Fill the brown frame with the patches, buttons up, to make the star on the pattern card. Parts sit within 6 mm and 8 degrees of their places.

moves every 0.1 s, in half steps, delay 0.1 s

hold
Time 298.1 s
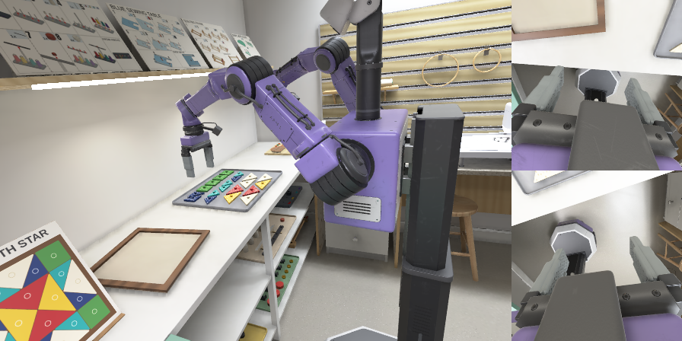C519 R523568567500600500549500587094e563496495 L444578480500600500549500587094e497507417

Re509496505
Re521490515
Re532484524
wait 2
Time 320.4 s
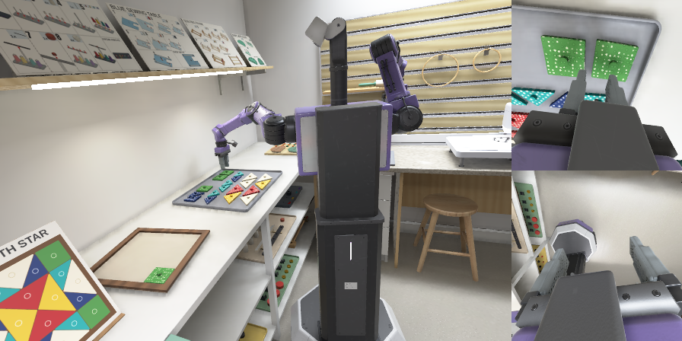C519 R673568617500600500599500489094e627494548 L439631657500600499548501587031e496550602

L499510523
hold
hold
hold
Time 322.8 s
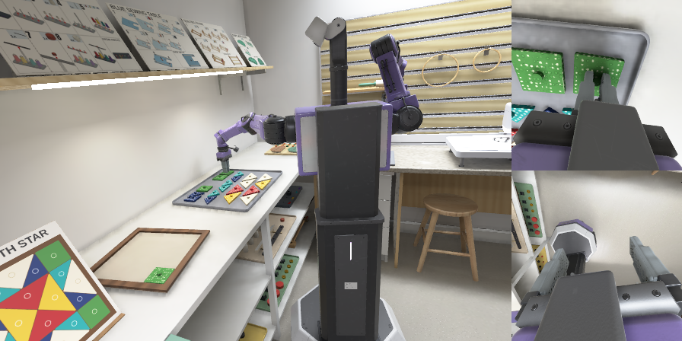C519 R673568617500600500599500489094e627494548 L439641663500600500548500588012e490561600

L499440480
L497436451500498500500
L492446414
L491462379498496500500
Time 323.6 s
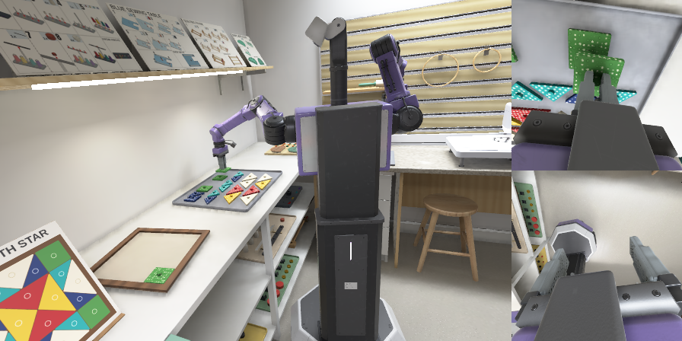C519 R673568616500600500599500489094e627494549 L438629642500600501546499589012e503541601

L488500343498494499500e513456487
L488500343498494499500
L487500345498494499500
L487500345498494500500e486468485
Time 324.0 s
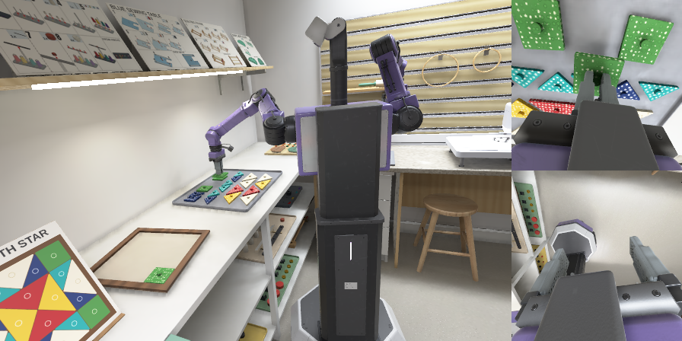C519 R673568617500600500599500489094e627494548 L436629619500600501544499590012e506533599

L487502345498494500500e480472484
L487502345498494500500e472478484
L489502345498494500500e463480482
L489500345498494500500e457482481
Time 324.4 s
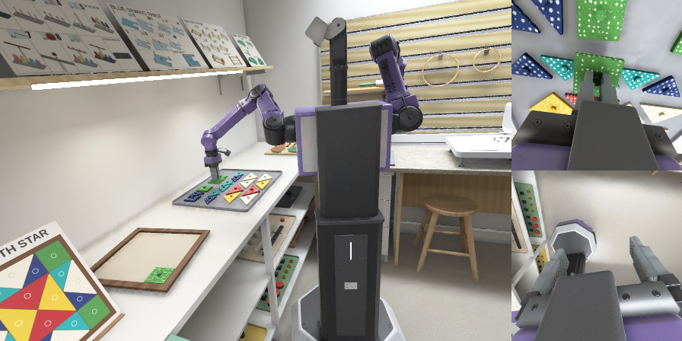C519 R673568617500600500599500489094e627494549 L433629596500600501541500591012e504528597

L489500345498494500500e448486479
L487500347500494500500e442490479
L487500347500494500500e433496475
L487500347500494500500e428500472
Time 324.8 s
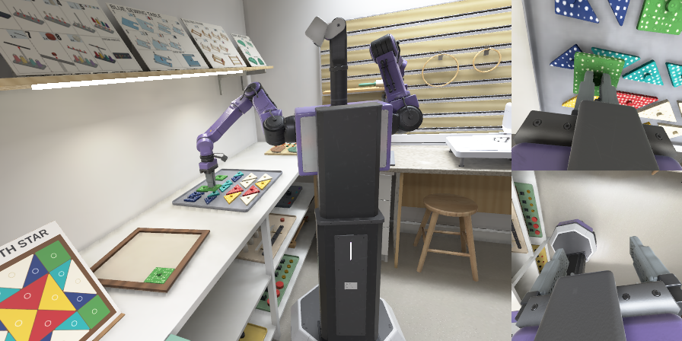C519 R673568617500600500599500489094e627494548 L431629573500600500538500592012e496525594

L487500347498494500500
L489500346498494500500
L487500347498494500500e414512456
L489500345498494500500e411516451
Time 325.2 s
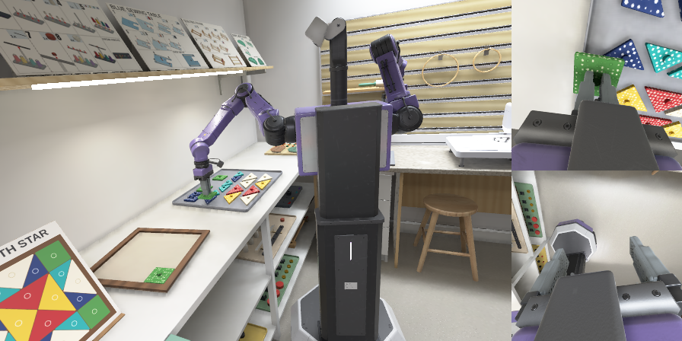C519 R673568617500600500599500489094e627494548 L429629550500600501535499594012e485525589

L489500345498494500500e410524447
L487500347498494500500e408528437
L487500347498494500500e411530432
L487500347498494500500e411536424
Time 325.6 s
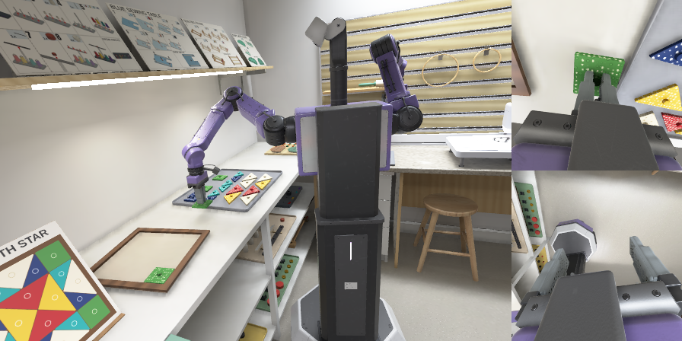C519 R673568617500600500599500489094e627494548 L427629527500600500532500595012e471528581

L487498347500494500500e416538421
L487500345500494500500e418546412
L487500347498494500500
L489506353498494500500
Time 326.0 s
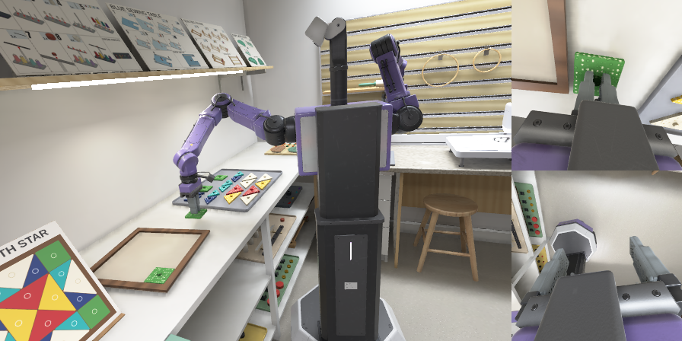C519 R673568617500600500599500489094e627494549 L425629504500600501529499596012e458533569

L490510367
L492520395498496500500
L496528429
L497530462
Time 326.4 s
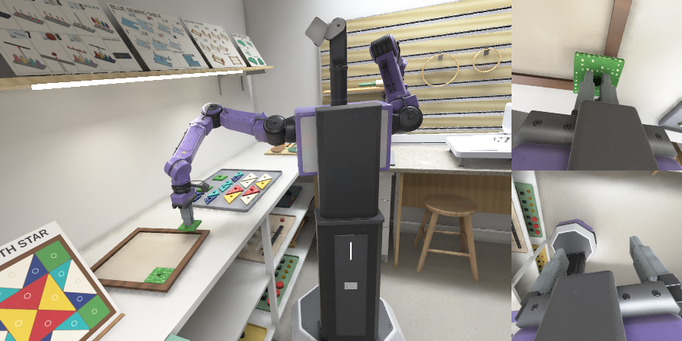C519 R673568616500600500599500489094e627494548 L423630485500600500527500596012e448541555

L498524484
hold
L500506498
L500502498
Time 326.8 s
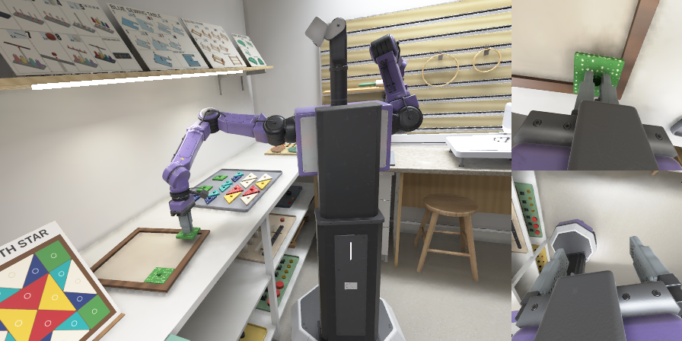C519 R673568617500600500599500489094e627494548 L423634478500600500526500597012e446545551

hold
L500500500
hold
hold
L499510502
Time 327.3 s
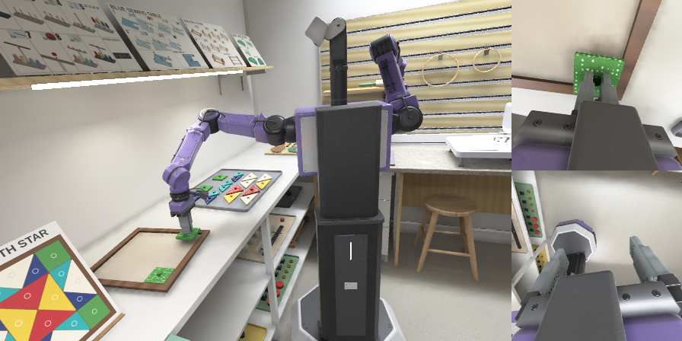C519 R673568617500600500599500489094e627494548 L423635478500600500526500597012e446545551

L499520502
L499528502500498500500
L500528502
L503524503
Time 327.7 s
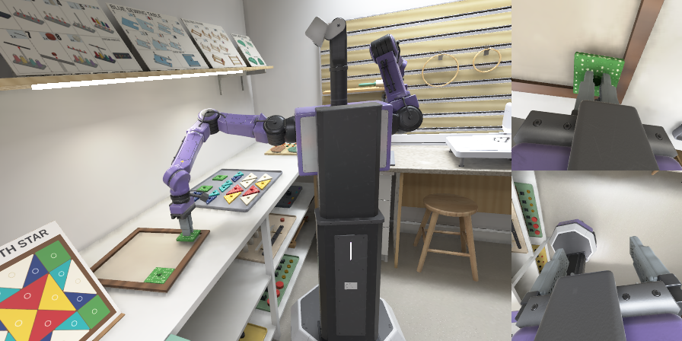C519 R673568617500600500599500489094e627494548 L422637478500600500526500597012e446546550

L507518504
L507512504
hold
hold
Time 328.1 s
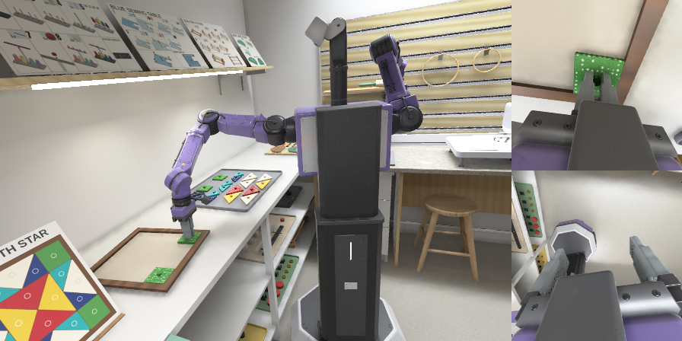C519 R673568616500600500599500489094e627494548 L423640479500600499525501597012e445546550

hold
L502502501502500500520
hold
hold
L500500500500500500500
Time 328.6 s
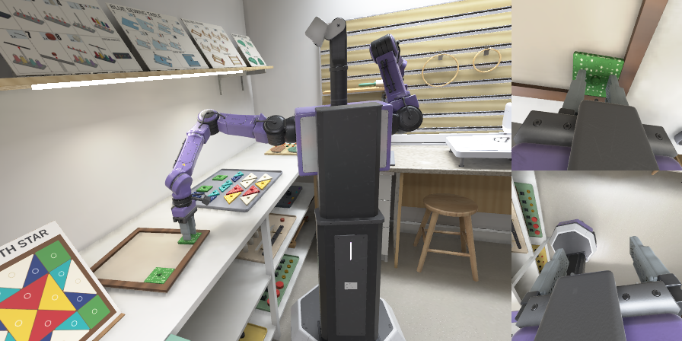C519 R673568617500600500599500489094e627494548 L423640479500600500525500597032e445546550

L500496500
L500484500
L501468504
L501454522
L502448551
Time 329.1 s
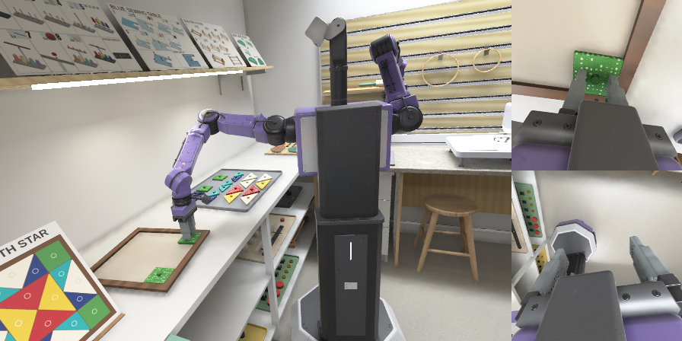C519 R673568617500600500599500489094e627494548 L423639479500600500525500597032e446546550

L504454589
L506468624
L507482648
L508492658e575446595
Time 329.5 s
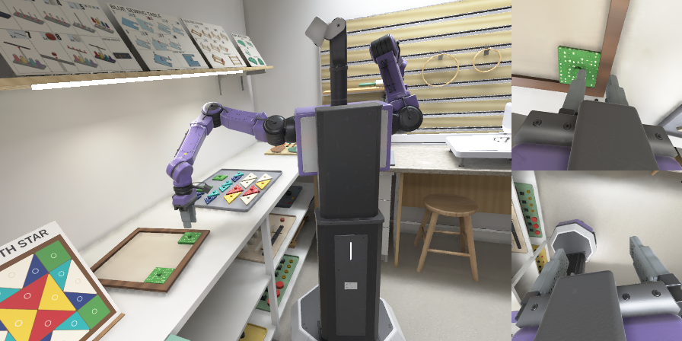C519 R673567616500600500599500489094e627494548 L424632489500600500525500597032e451538559

L509496662e581454592
L511500662e586460587
L511500662e588464578
L511500662e591470573
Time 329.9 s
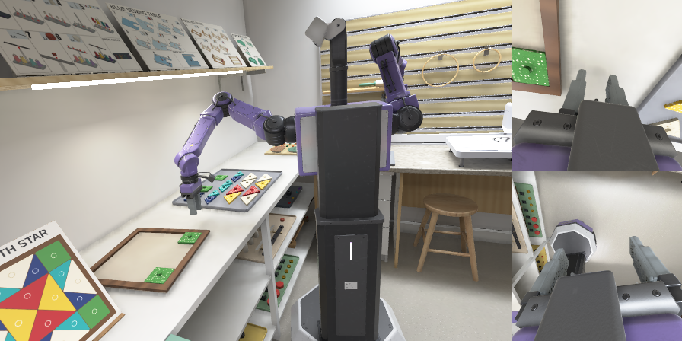C519 R673568617500600500599500489094e627494548 L425631513499600500525501597032e462531573

L511500662e589476564
L509500662e587480558
L509500662e585486550
L509500662e582490545
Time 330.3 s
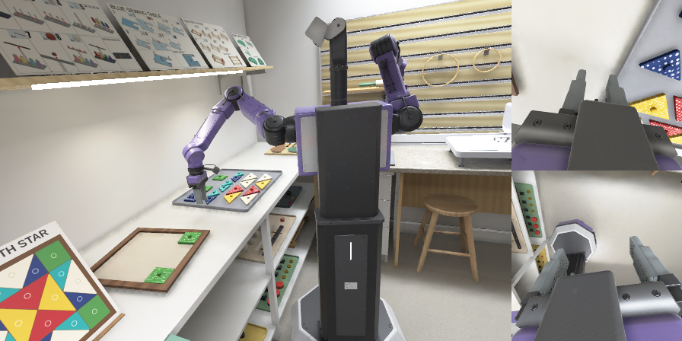C519 R673568617500600500599500489094e627494548 L426631537500600499525501597032e476526584

L509500662e577496540
L509500662e572502535
L509500662502502500500e567506532
L509500662e558512528
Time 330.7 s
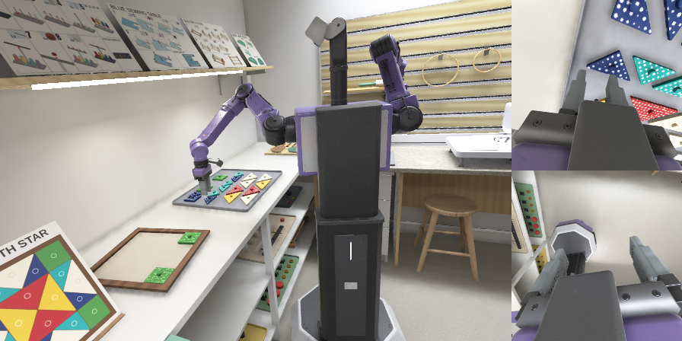C519 R673568617500600500599500489094e627493548 L427631559500600499525501597032e488526591

L509500662e551516525
L509500662e542520523
L509500662e536524522
L509500662e529528520
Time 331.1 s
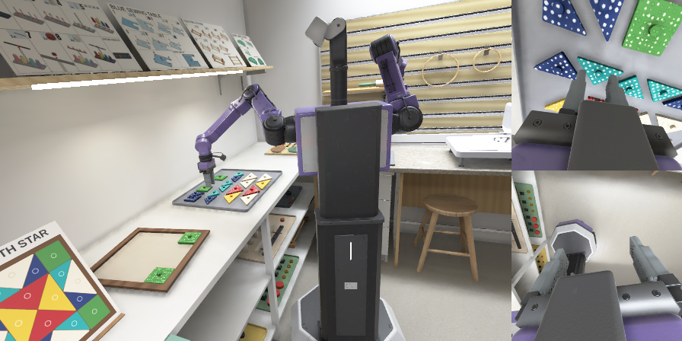C519 R673568617500600500599500489094e627494548 L428631586500600500526500597032e497528595

L509500662e521534520
L509500662e512538518
L509500662e502542516
L510500658e491546514
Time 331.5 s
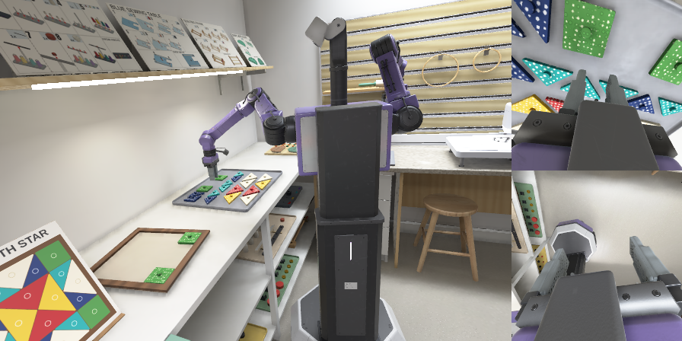C519 R673568617500600500599500489094e627494548 L429631607500600499526501597032e501533598

L509502646e484548512
L507506630e478548509
L505510601e477546507
L503512573
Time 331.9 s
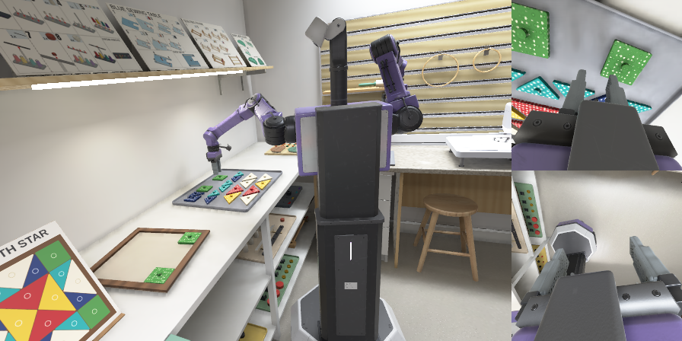C519 R673568617500600500599500489094e627494548 L431631631500600499526501597032e499540600

L500512545
L499508523
hold
hold
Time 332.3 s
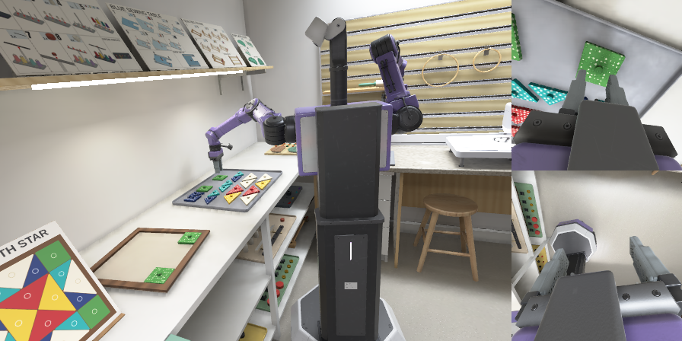C519 R673568617500600500599500489094e627494548 L432633643500600499526501597032e496545601

hold
hold
L499516502
L499532502
L499542502
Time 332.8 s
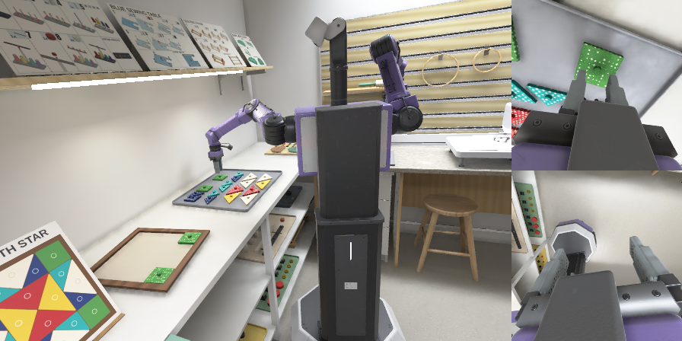C519 R673568617500600500599500489094e627494548 L431633643500600500526500597032e496545601

L498542500
L498532500
L500522500
hold
